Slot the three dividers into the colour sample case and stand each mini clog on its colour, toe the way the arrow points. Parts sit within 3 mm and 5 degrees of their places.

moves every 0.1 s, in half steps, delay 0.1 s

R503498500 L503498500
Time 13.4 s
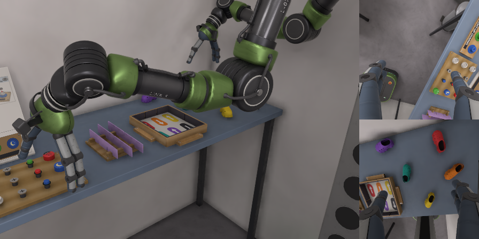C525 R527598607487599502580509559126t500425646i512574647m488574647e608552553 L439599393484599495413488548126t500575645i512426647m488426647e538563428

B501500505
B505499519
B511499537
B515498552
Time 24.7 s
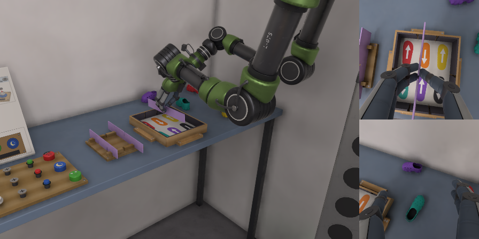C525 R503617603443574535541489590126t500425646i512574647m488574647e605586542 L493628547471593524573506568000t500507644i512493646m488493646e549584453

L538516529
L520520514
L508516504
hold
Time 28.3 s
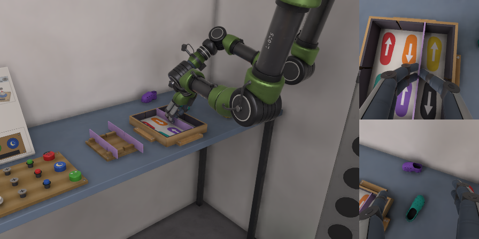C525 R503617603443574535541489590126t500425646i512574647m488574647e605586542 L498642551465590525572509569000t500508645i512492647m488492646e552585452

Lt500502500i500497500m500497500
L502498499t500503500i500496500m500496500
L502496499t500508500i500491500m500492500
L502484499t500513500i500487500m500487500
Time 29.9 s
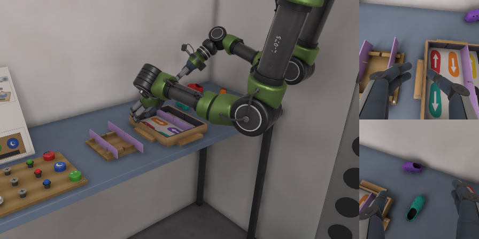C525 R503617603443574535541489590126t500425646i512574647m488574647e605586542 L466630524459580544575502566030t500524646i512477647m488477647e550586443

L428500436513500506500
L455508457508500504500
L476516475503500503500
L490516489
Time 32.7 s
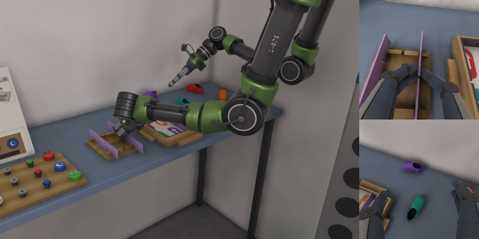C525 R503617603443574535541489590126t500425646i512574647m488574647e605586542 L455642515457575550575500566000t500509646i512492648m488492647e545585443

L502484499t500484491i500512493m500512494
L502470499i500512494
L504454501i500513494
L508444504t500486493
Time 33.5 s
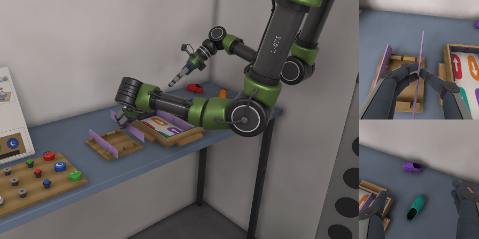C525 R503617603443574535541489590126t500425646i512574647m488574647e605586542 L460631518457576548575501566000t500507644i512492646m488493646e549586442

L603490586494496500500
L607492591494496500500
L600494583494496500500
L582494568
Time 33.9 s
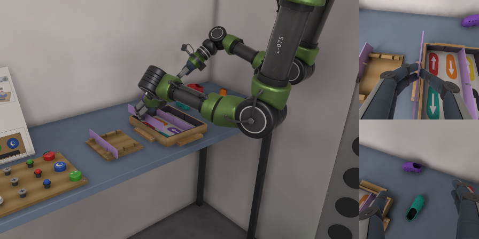C525 R503617603443574535541489590126t500425646i512574647m488574647e605586542 L476629533455578543573504568000t500507644i512492646m488493646e555586442

L560502549498498501500
L538516529498500501500
L520522514
hold
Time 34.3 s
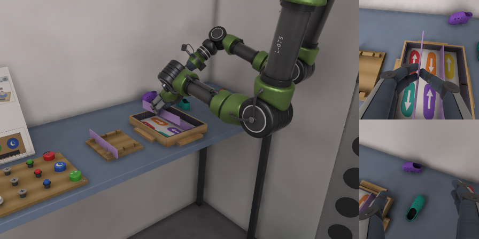C525 R503617603443574535541489590126t500425646i512574647m488574647e605586542 L486631541455579541572506569000t500507644i512492646m488493646e557587442

hold
hold
hold
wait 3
L501506497498500501500
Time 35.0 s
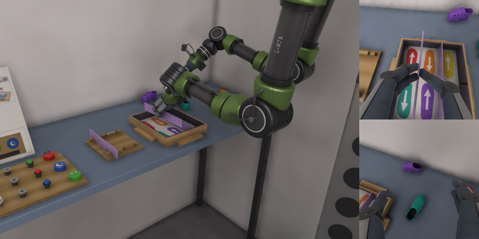C525 R503617603443574535541489590126t500425646i512574647m488574647e605586542 L487632542455579541573506569000t500507644i512492646m488493646e557587442

L500512500496500501500
L500516500496500501500
L500514500
L500510500
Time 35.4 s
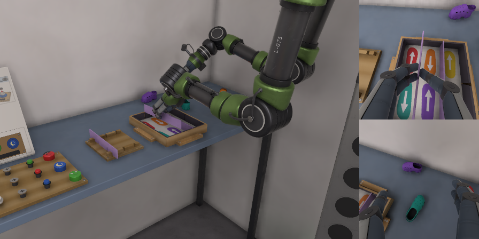C525 R503617603443574535541489590126t500425646i512574647m488574647e605586542 L486634542454580540573508568000t500507644i512492646m488493646e556586442

L499506503
L499504503501500502500
L500506500504500505500t500487494m500512494
L503508497506500506500
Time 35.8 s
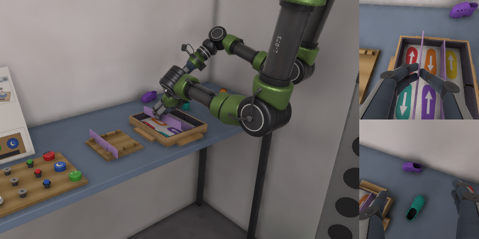C525 R503617603443574535541489590126t500425646i512574647m488574647e605586542 L486636542453579540572508568000t500507644i512492646m488493646e556586443

L505512496506500506500
L503514497506500504500
L503518497
L501520497
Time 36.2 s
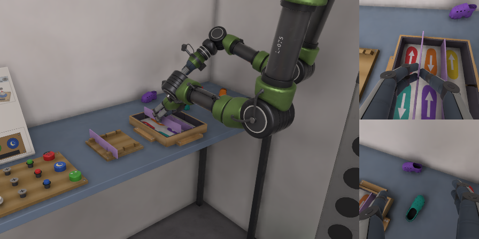C525 R503617603443574535541489590126t500425646i512574647m488574647e605586542 L486638542451576543572508569000t500507645i512492646m488493646e557587441

L501522497
L501522497
L501518497
L501512497
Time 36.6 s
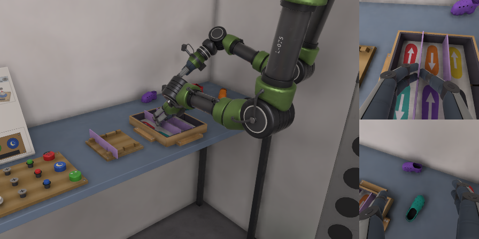C525 R503617603443574535541489590126t500425646i512574647m488574647e605586542 L486642542451576543572508569000t500507645i512492646m488493646e557587441

L502508499
hold
hold
hold
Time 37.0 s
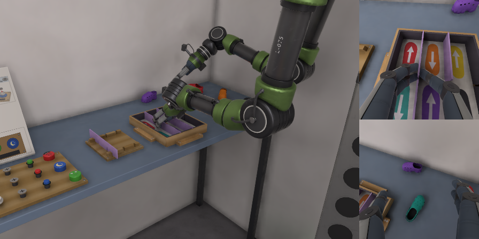C525 R503617603443574535541489590126t500425646i512574647m488574647e605586542 L486643542451576543572508569000t500507645i512492646m488493646e557587441

Lt500493497i500507497m500506497
L501498497t500501500i500501500m500501500
Lt500502500i500499500m500499500
Lt500503500i500497500m500497500
Lt500503500i500496500m500496500
L500496500t500508500i500492500m500492500
L500486500t500513500i500488500m500488500
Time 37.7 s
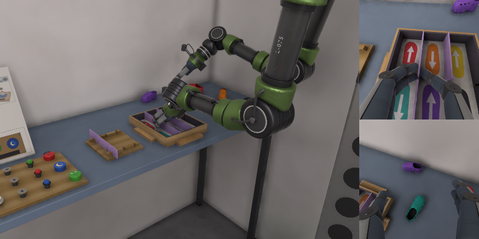C525 R503617603443574535541489590126t500425646i512574647m488574647e605586542 L486643542451576543572508569006t500511645i512489647m488489646e557587441

L499472498
L498454494i500493500m500493500
L492442488
L473444473
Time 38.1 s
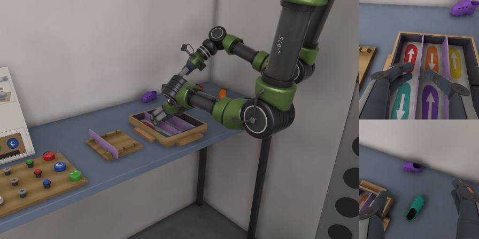C525 R503617603443574535541489590126t500425646i512574647m488574647e605586542 L486638541451576543572508569028t500523645i512478647m488478646e558587441

L454454455501500497500t500501501
L430472436501502496500
L412484421500502494500
L403494412500502494500
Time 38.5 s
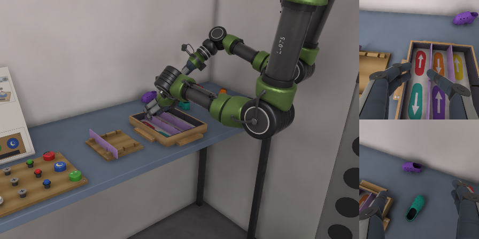C525 R503617603443574535541489590126t500425646i512574647m488574647e605586542 L478631534453577543573506568030t500524646i512477647m488477646e556587441

L399498407499502492500
L398500405499502492500
L396498405498502494500
L399498409498502494500
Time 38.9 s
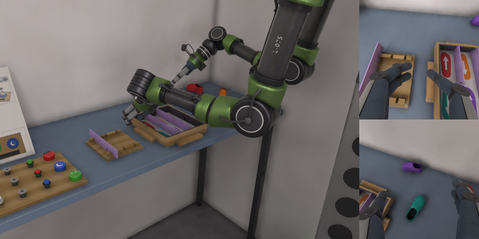C525 R503617603443574535541489590126t500425646i512574647m488574647e605586542 L460631518457579544574502567030t500524646i512477647m488477646e547585443

L405498413498502494500
L420498425500502494500
L438498439
L461506461
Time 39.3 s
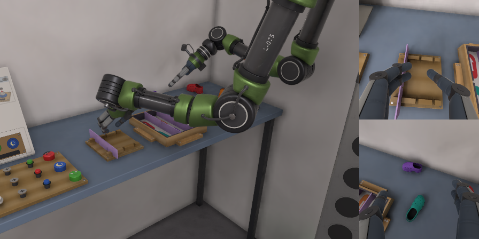C525 R502617603443574535541489590126t500425646i512574647m488574647e605586542 L444631504461580545575500566030t500524646i512477647m488477646e535582443

L479512478
L492512490
hold
hold
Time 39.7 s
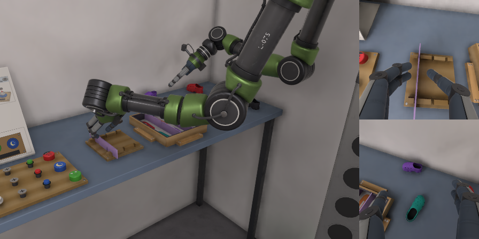C525 R503617603443574535541489590126t500425646i512574647m488574647e605586542 L440633500461581545575500566030t500524646i512477647m488477646e532582443

hold
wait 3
L502522499t500494500i500505500m500505500
L502544499499500498500
L502552499t500494500i500505500
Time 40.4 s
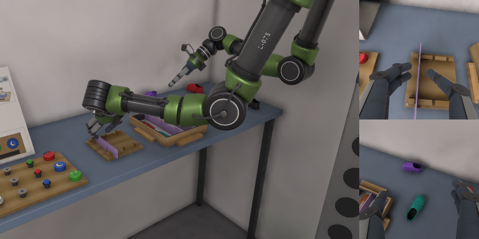C525 R503617603443574535541489590126t500425646i512574647m488574647e605586542 L440635500461581545575500566025t500522646i512479647m488479646e532582443

L500540500t500495500i500505500m500505500
L502522499t500497499i500502500m500501500
Lt500492497i500506498m500506498
Lt500497499i500502500m500501500
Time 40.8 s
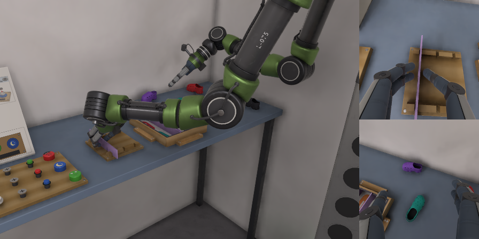C525 R502617603443574535541489590126t500425646i512574647m488574647e605586542 L440641500462581544575499566015t500516645i512484647m488484646e531581443

Lt500494498i500505499m500505499
Lt500503501i500499501m500500501
hold
Lt500499502i500503501m500503501
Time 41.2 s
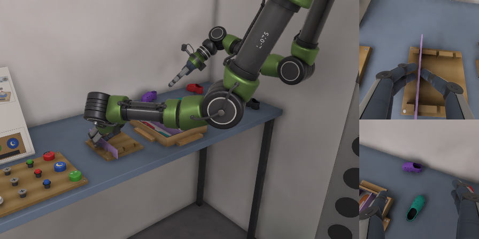C525 R503617603443574535541489590126t500425646i512574647m488574647e605586542 L440641500462581544575499566009t500512644i512487646m488487646e531581443

L502500499t500497501
Lt500496500i500505500m500505500
Lt500495500i500506500m500505500
Lt500495500i500506500m500505500
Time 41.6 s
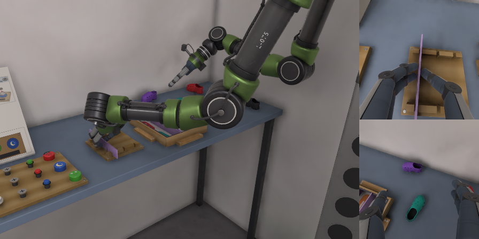C525 R503617603443574535541489590126t500425646i512574647m488574647e605586542 L440642500462581544575499566003t500510645i512490647m488490647e531581443

Lt500499500i500503500m500503500
L502498499t500495497i500505497m500505498
L500494500t500489494i500509495m500509496
L500484500t500484492i500512494m500511494
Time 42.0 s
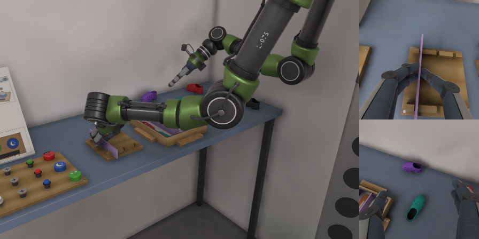C525 R503617603443574535541489590126t500425646i512574647m488574647e605586542 L440642500462581544575499566000t500509645i512493647m488493647e531581443

L500468500
L504456499499502503500m500511495
L504444501498506505500
L510446505494514513500m500512495
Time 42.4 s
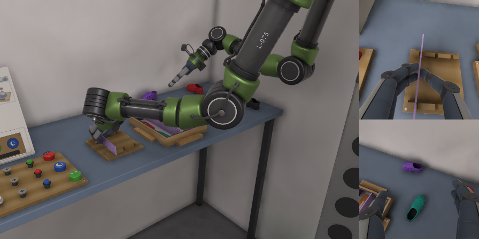C525 R502617603443574535541489590126t500425646i512574647m488574647e605586542 L440636500462581544576500565000t500508645i512493647m488493646e532582443

L515456512490526525500
L523476517482540538500
L531490523472554552500
L537496527464562560500
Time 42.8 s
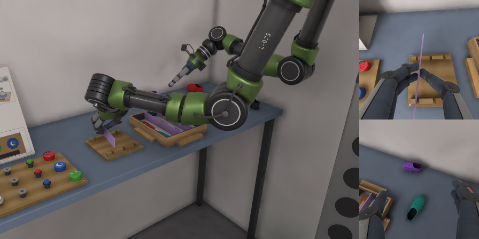C525 R503617603443574535541489590126t500425646i512574647m488574647e605586542 L442630502456578545584517552000t500508645i512493647m488493646e536583443

L541492530456568562500
L541484532451568560500
L539476533446566557500
L539468533443564554500
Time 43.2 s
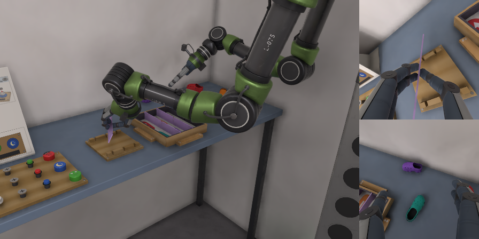C525 R503617603443574535541489590126t500425646i512574647m488574647e605586542 L449628507447572545582556508000t500508645i512493647m488493646e543584445

L539462533439564549500
L539458533435564544500
L539456531432564541500
L537456531428566536500
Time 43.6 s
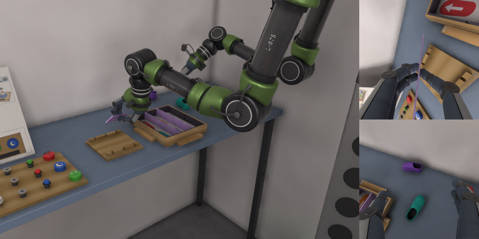C525 R503617603443574535541489590126t500425646i512574647m488574647e605586542 L455622513443571541556570456000t500508645i512493647m488493646e546585448

L537460531427566533500
L537464533425566527500
L537468533423568523500
L537474533422570519500
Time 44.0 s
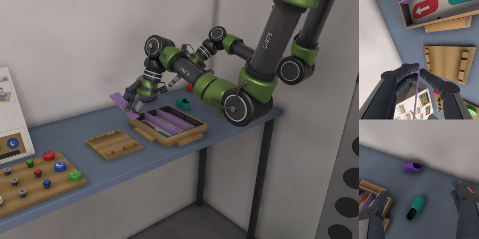C525 R503617603443574535541489590126t500425646i512574647m488574647e605586542 L461616519443576532518549415000t500508645i512493647m488493646e546584454

L539482531423570515500
L539490531423572511500
L539498531424574506500
L537504533424576502500
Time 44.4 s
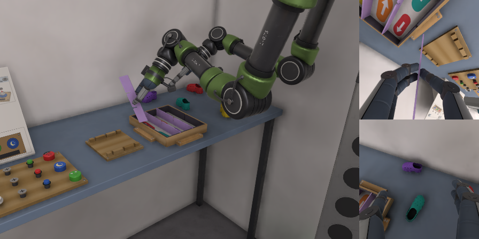C525 R503617603443574535541489590126t500425646i512574647m488574647e605586542 L468613524447583518475505403000t500508645i512493647m488493646e547582460

L537510531425578499500
L537518531426578495500
L537524531427580492500
L537526533429580487500
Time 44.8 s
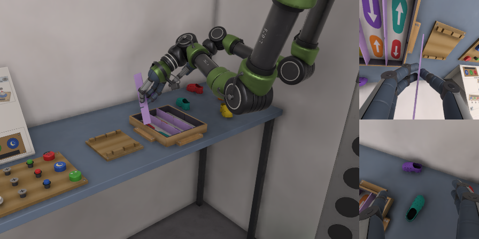C525 R503617603443574535541489590126t500425646i512574647m488574647e605586542 L474616530453588502435468431000t500507645i512493647m488493646e549582464

L537530531433582484500
L537530531436582481500
L537532531437582478500
L537530531437582474500
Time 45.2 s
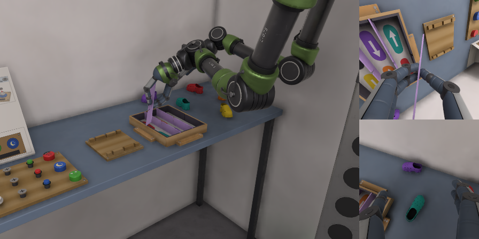C525 R503617603443574535541489590126t500425646i512574647m488574647e605586542 L481621536460591487410458485000t500507645i512493647m488493646e551581465

L539528531441584470500
L536522530444582469500
L536518530448580468500
L531512527453572470500
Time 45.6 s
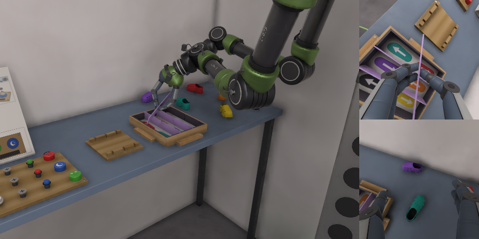C525 R503617603443574535541489590126t500425646i512574647m488574647e605586542 L487626541465590472412479542000t500507645i512493647m488493646e551580468

L525506523461560474500
L518510515474542480500
L512520509485526486500
L507522502
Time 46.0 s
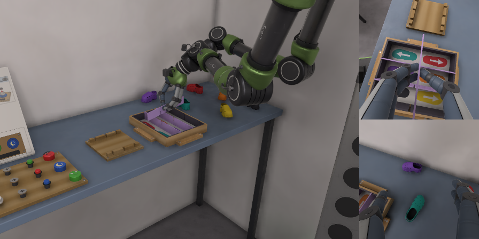C525 R503617603443574535541489590126t500425646i512574647m488574647e605586542 L491628545468587464429503571000t500507645i512493647m488493646e550579471

L504516499497506497500
hold
hold
hold
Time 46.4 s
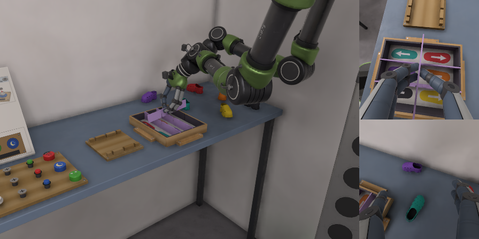C525 R503617603443574535541489590126t500425646i512574647m488574647e605586542 L492631545468587463432506573000t500507645i512493647m488493646e550579471

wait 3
L502502493502498499500
L501504491
L502508493
L501510496
L501512497
